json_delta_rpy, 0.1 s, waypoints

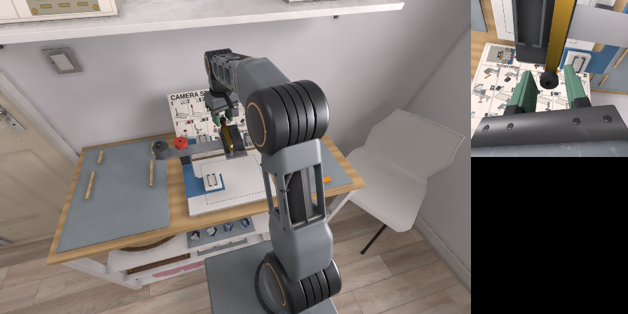R 555 48 294, -1 1 -100, -33 94 1, 40. Base. Head -15 50. Camera 14 147 737, 62 -17 -77, -26 -97 0

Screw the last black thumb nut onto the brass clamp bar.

{"arm": {"position": {"x": -2.6, "y": -9.7, "z": 19.6}, "rotation": {"roll": -0.3, "pitch": 0.0, "yaw": 0.2}}, "base": {"forward": -0.1, "left": 0.0, "turn_left": -0.1}, "head": {"pan": 0.9, "tilt": 0.0}}
